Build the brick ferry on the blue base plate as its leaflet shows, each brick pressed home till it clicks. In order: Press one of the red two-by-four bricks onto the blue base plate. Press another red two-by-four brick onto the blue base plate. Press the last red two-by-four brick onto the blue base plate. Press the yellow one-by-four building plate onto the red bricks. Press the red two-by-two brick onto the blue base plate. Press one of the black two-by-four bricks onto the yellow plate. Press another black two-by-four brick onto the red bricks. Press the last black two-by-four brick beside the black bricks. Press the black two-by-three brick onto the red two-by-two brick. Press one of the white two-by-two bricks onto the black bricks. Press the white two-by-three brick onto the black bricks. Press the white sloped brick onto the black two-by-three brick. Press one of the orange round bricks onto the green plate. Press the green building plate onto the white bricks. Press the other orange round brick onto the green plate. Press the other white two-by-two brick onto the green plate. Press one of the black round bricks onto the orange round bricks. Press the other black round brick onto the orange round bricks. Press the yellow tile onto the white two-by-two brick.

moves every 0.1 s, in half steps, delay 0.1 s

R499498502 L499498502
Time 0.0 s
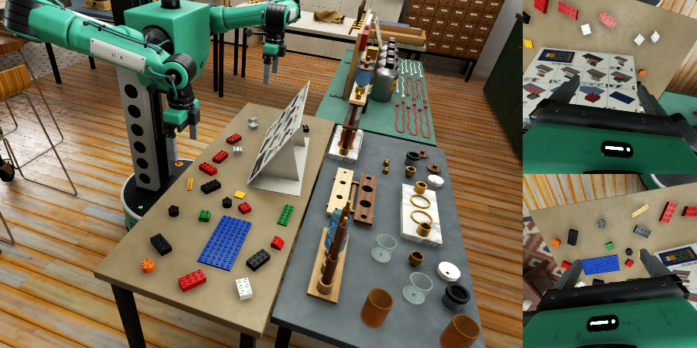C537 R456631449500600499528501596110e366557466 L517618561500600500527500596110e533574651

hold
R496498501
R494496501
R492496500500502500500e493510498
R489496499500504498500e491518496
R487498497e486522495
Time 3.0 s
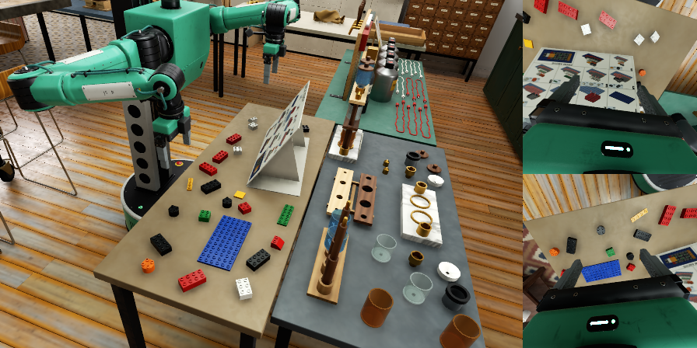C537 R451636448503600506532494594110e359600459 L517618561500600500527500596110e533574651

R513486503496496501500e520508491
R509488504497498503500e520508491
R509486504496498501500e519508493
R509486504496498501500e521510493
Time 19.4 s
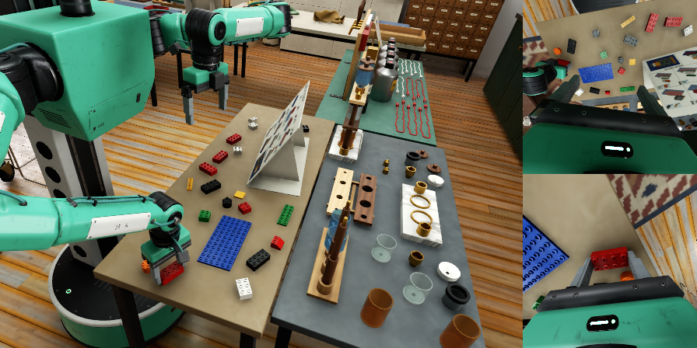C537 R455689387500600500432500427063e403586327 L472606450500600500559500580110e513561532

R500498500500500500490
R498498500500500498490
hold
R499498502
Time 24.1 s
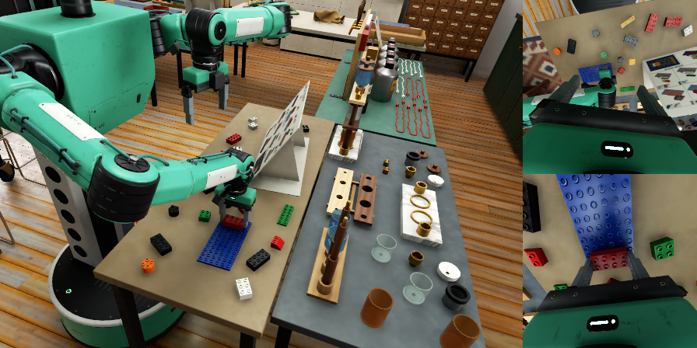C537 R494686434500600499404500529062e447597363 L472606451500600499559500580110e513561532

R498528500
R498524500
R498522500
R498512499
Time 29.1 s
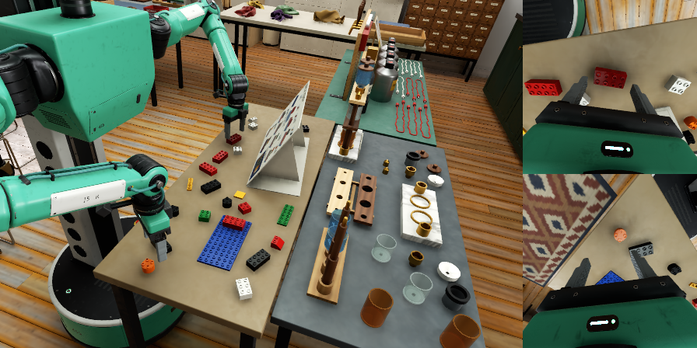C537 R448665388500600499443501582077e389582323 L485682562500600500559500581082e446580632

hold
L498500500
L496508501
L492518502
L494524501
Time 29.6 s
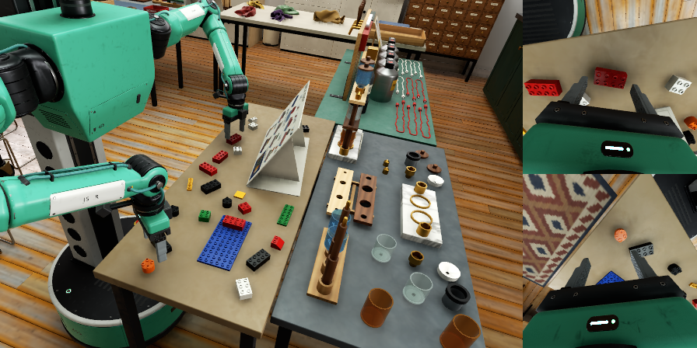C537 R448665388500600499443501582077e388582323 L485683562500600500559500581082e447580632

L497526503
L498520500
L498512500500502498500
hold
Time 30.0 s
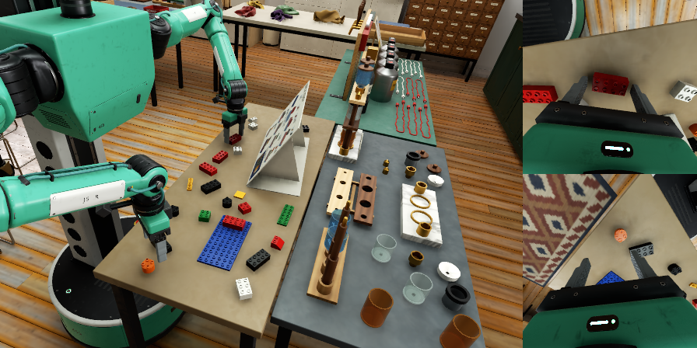C537 R448665388500600499443501582077e388582323 L484688562500600500559500581082e449582631

L498500500
hold
L500498500500500500460
L500498500500500500460
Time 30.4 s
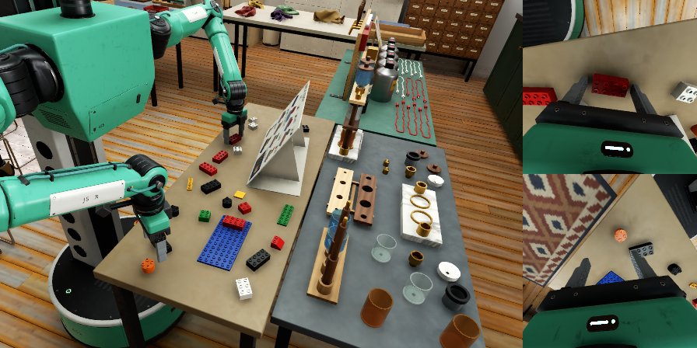C537 R448665388500600499443501582077e388582323 L484689562501600500560500580082e449582631

L498498499500500500460
L498498499500500500490
L498498500500500500490
L498498500500500500490
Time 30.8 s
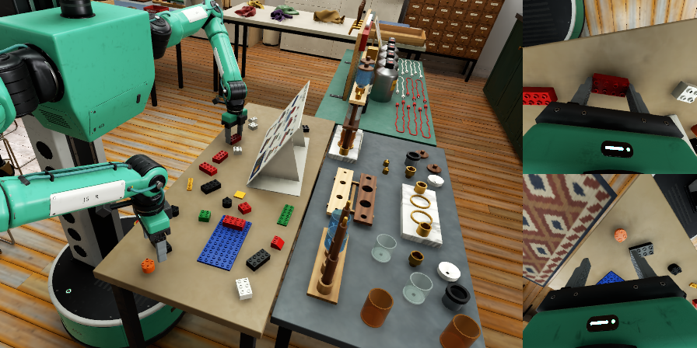C537 R448665388500600499443501582077e388582323 L484689562500600500560500580062e449582631

hold
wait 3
L500486500
L501472496500496500500
L507452478500484500500
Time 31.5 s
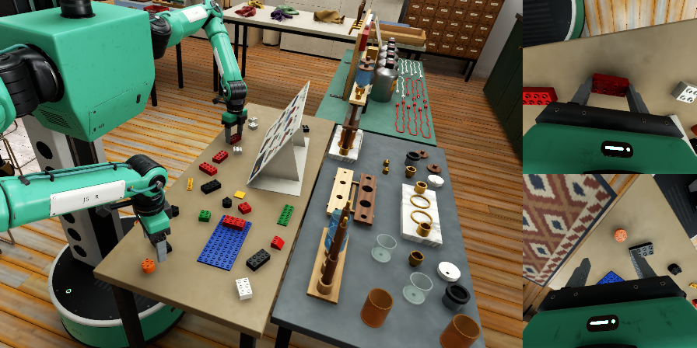C537 R448665388500600499443501582077e388582323 L484688562500600500560500580062e449581631

L515440455500470500500
L527450429502464500500
L533472411502462500500
L537488402500462500500
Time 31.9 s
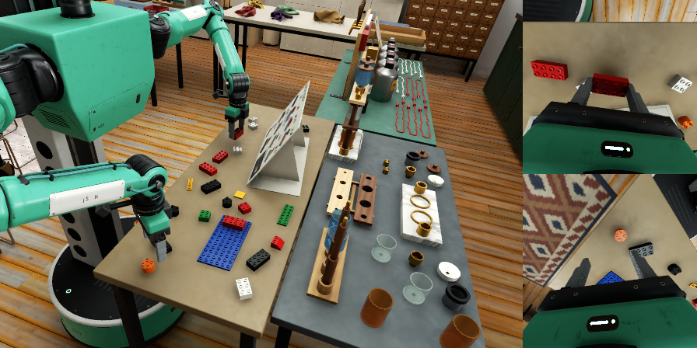C537 R448665388500600499443501582077e388582323 L488678554501600500544500590062e453583629

L533494403500460500500e604530438
L526494400500460500500
L520494400500462500500
L511496396500462500500
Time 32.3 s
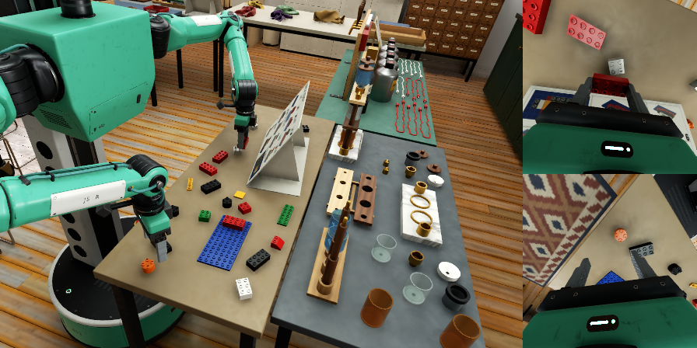C537 R448665388500600499443501582077e389582323 L495676534500600501517499599062e474589617

L504496396500460500500
L496494396500460498500
L492496397500460498500
L490496395500460498500
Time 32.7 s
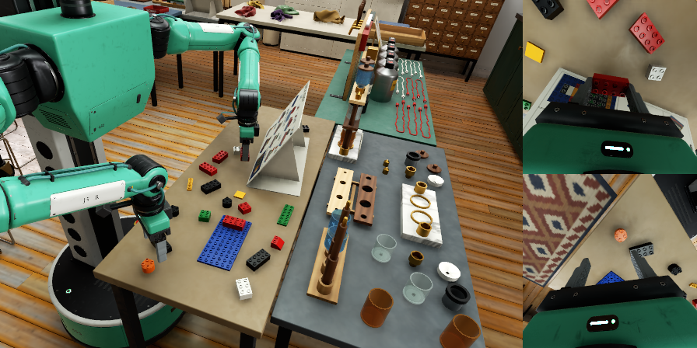C537 R448665388500600499443501582077e388582323 L497676512500600501488499599062e491596600

L490496395500460500500e557526401
L488494398498462500500e548522399
L490496395500462500500
L488496396500460498500
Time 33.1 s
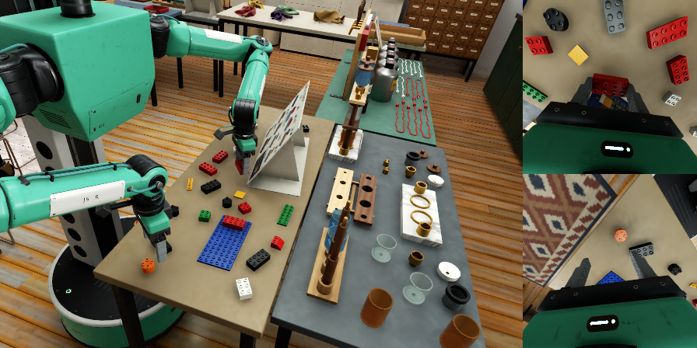C537 R448665388500600499443501582077e388582323 L496675493500600501464499593062e503602580

L488494398500460498500
L489496400500460498500
L490496397500460500500
L490496395498462500500
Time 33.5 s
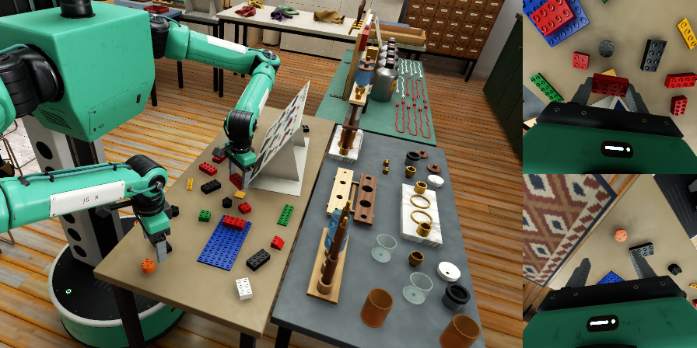C537 R448665387500600499443501582077e388582323 L494674468500600501436499577062e510607558

L490496395498462499500
L488496398500460498500
L491496399500460498500
L491498399498462499500
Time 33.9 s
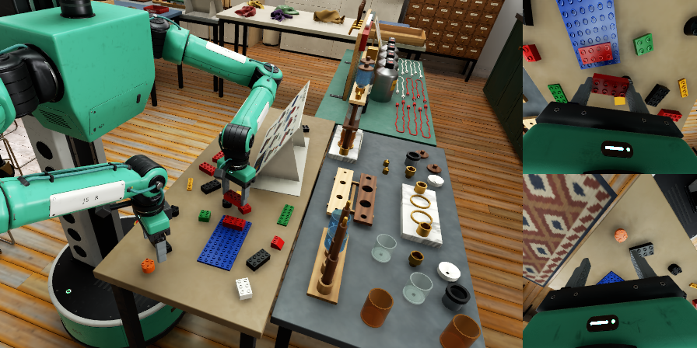C537 R448665387500600499443501582077e388582323 L492674446500600502417499556062e511612536

L491506407500466498500
L493518434500472498500
L494526462498480499500
L498520486
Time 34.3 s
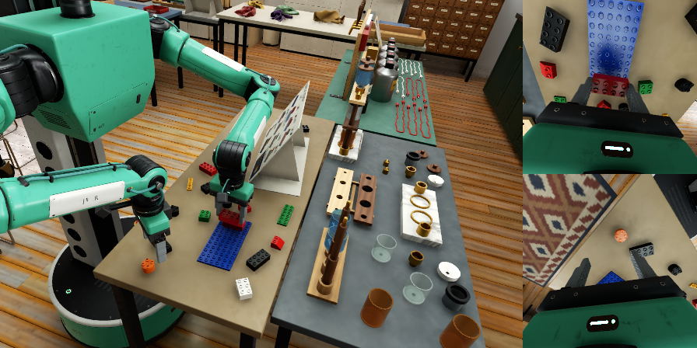C537 R448665387500600499443501582077e388582323 L491676427500600502406499533062e508615517

hold
hold
L499498504500500500500
hold
L498502509500498500500
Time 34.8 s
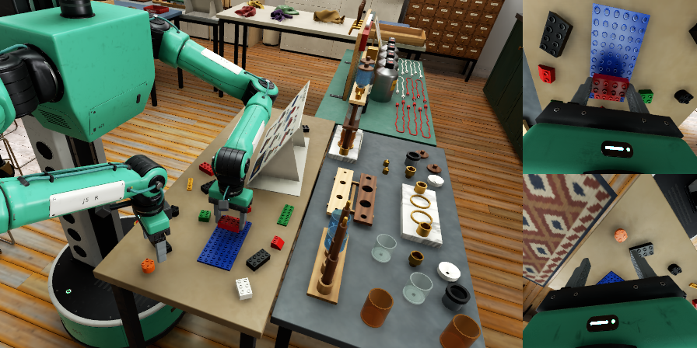C537 R448665387500600499443501582077e388582323 L491679425500600501404500530062e507617515

L500508515500496500500
L499520513
L500528506
L499528504
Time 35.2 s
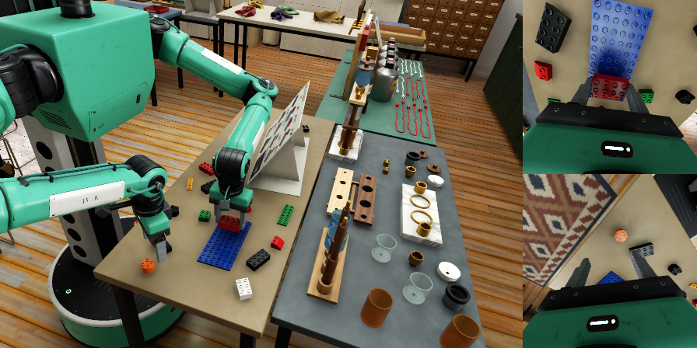C537 R448665387500600499443501582077e388582323 L491681427500600501404500528062e507618517

L500520506
L501512506
L501506504
L499502502
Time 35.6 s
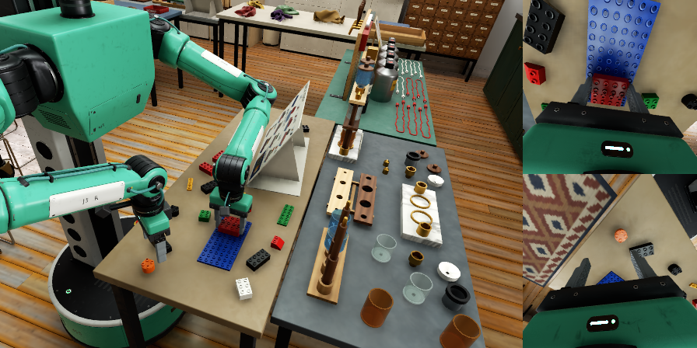C537 R448665387500600499443501582077e388582323 L491686428500600501404500528062e506620517

L499502502
hold
L500500500
L498500500
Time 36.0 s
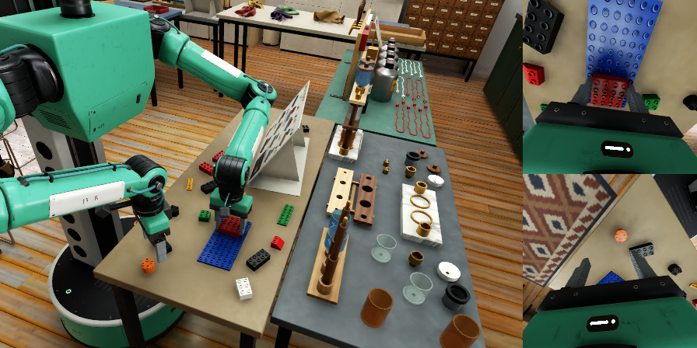C537 R448665387500600499443501582077e388582323 L491686428500600501404500528062e506620518

L497500503
hold
L499502504
L500510502
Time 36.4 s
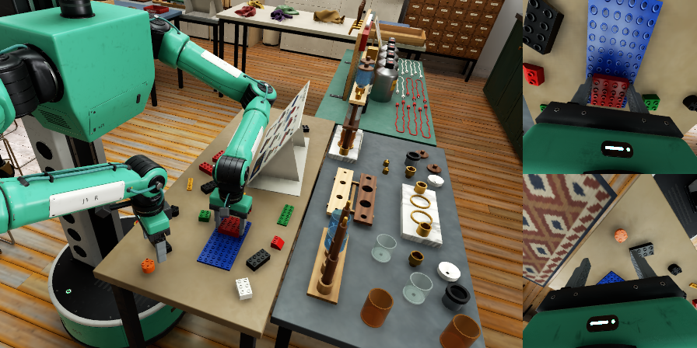C537 R448665387500600499443501582077e388582323 L491687427500600501404500528062e506620518

L500516502
L500524502
L500528502
L500526502
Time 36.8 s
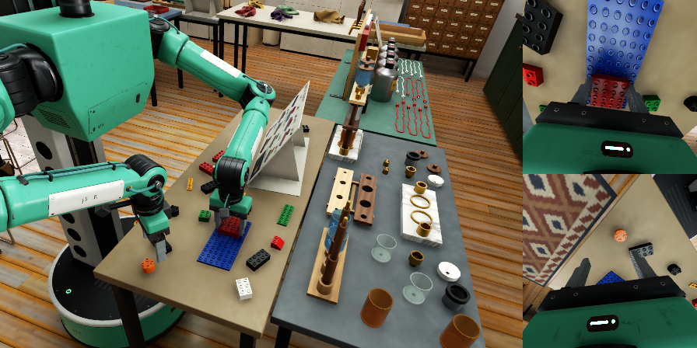C537 R448665388500600499443501582077e388582323 L491687427500600501404500528062e505621517

L500522502
L500512502
L500502502
L500500502
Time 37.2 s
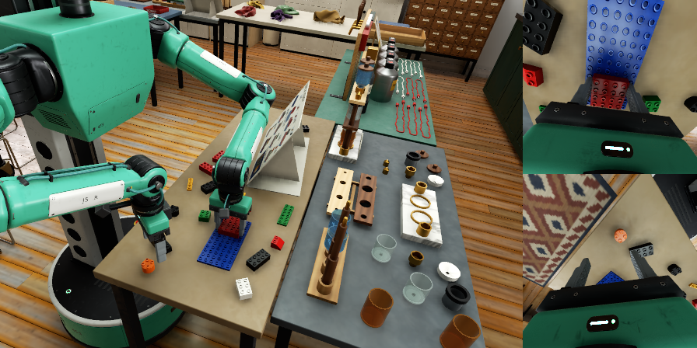C537 R448665387500600499443501582077e389582323 L491687427501600501404500528062e505621517

hold
hold
hold
L497500505500500500515
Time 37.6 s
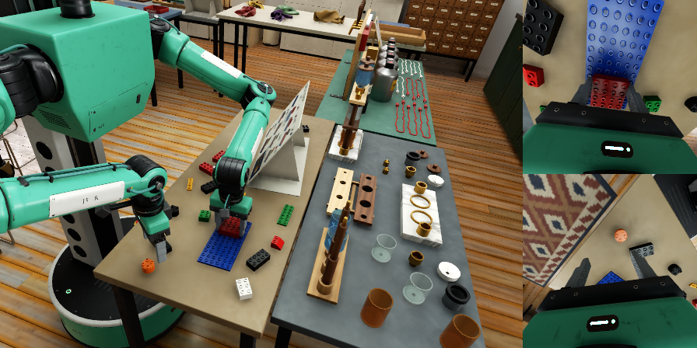C537 R448665387500600499443501582077e388582323 L491687427501600501404500528062e506621517

hold
L499498502
hold
L500494500
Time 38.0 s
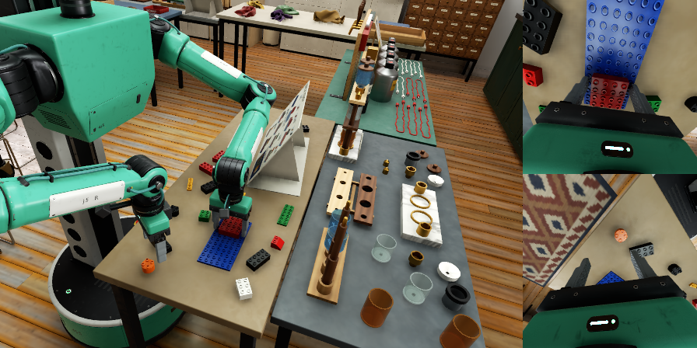C537 R448665387500600499443501582077e388582323 L491688428501600501404500528077e506621518

L500480502
L500464508500500500505
L509462543500504500500
L516470580500510500500
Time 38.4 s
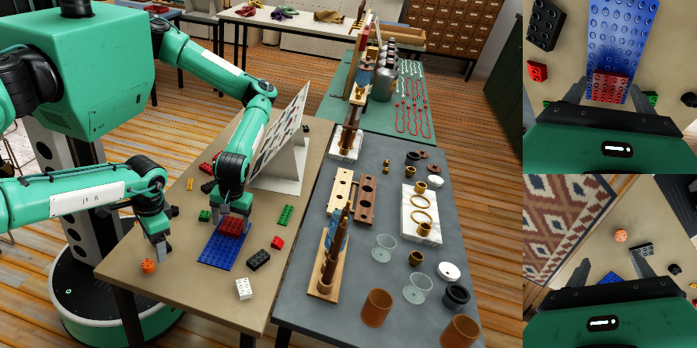C537 R448665387500600499443501582077e388582323 L491683429500600501404500528082e506619518

L518482609500514500500
L506492614500514502500
L488498615500514502500
L470498611500514502500
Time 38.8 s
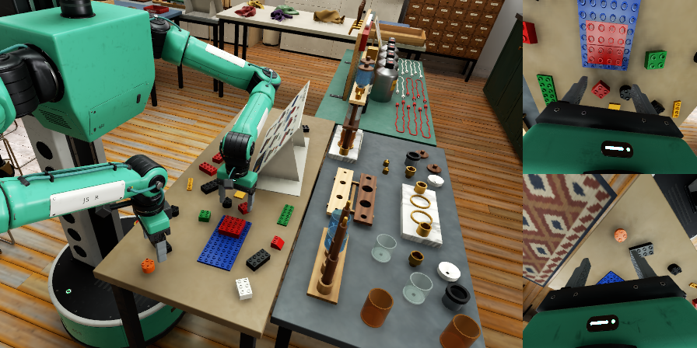C537 R448665388500600499443501582077e388582323 L494680450501600501407500537082e510615537

L455498608500516500500
L449498606500514500500
L442498604500514502500
L443498601500514502500e481484585
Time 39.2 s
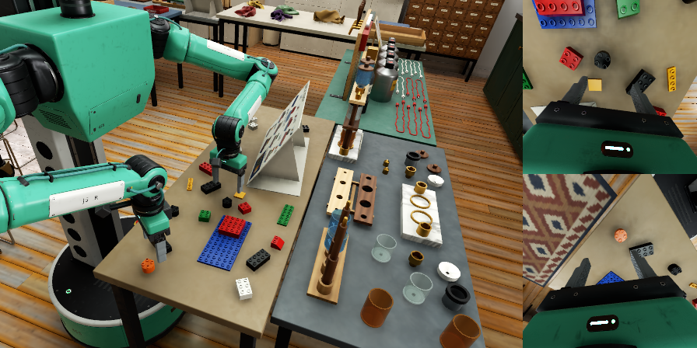C537 R448665387500600499443501582077e388582323 L486679470501600500411501546082e508614558

L441498602500514502500
L443498601500514500500
L444502597500514500500
L450506587500512502500
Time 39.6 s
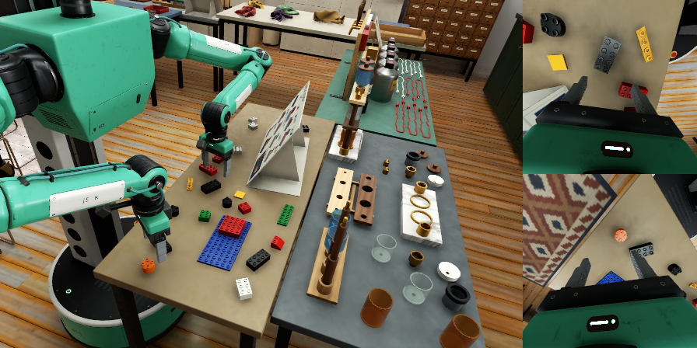C537 R448665387500600499443501582077e388582323 L472679493501600500417501556082e502611577

L462516563500510502500
L477524539
L488520518502504500500
hold
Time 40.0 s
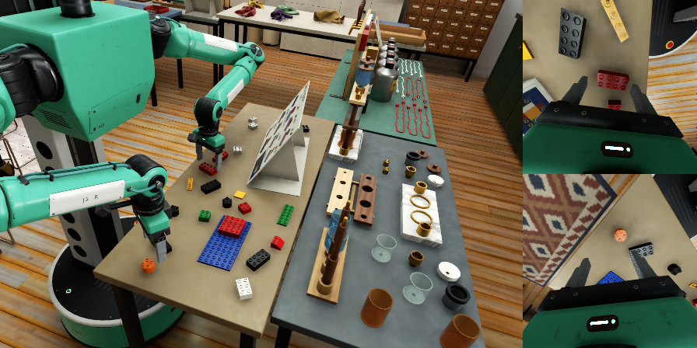C537 R448665388500600499443501582077e388582323 L465683504500600500420500560082e495610590

L498500500500500500500
hold
hold
hold
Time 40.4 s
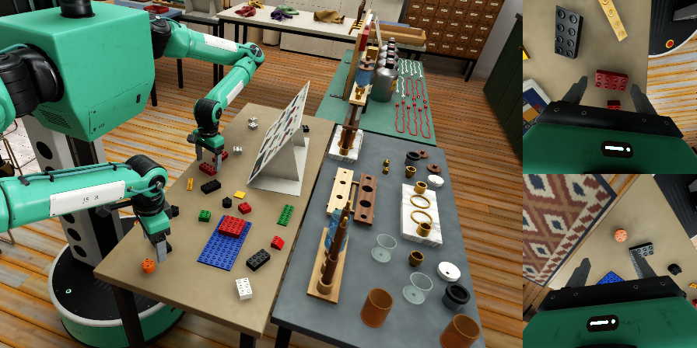C537 R448665388500600499443501582077e388582323 L465683505500600500421500561082e494611590

L500498500
L499508502
L497524503
L495530505
L497522503
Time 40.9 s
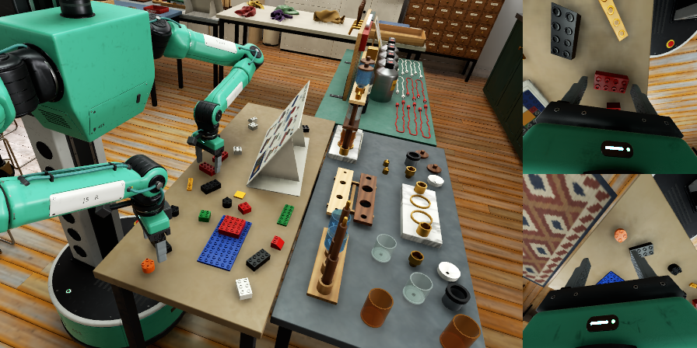C537 R448665388500600499443501582077e388582323 L465686505500600500421500561082e494612591

L498510500
hold
hold
L499500502500500498460
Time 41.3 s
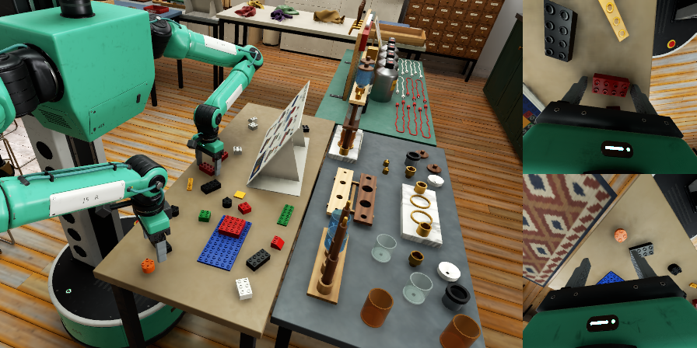C537 R448665388500600499443501582077e388582323 L465689505500600500421500561082e494613590

L499500502500500498460
L498500500500500500460
L500498500500500500460
L500498500500500500490
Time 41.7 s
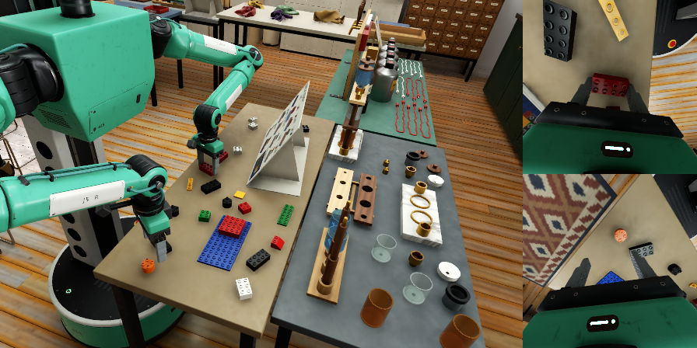C537 R448665388500600499443501582077e388582323 L465689505500600500421500561062e493613590

L498498500500500500490
L498498500500500500490
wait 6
L499500502
hold
hold
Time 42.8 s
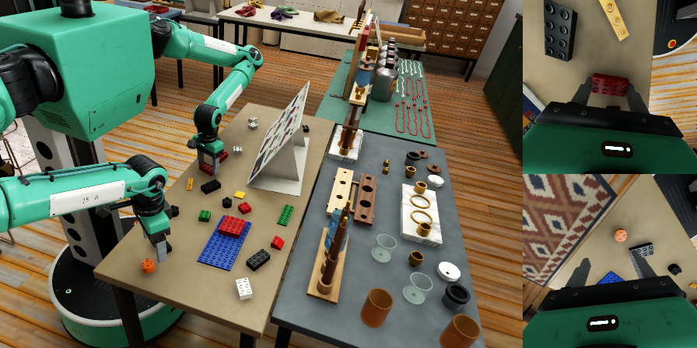C537 R448665388500600499443501582077e388582323 L465689505500600500421500561062e493613590

hold
L498488500
L499474494500498500500
L508460465500494500500e527490462
L518452432500492500500
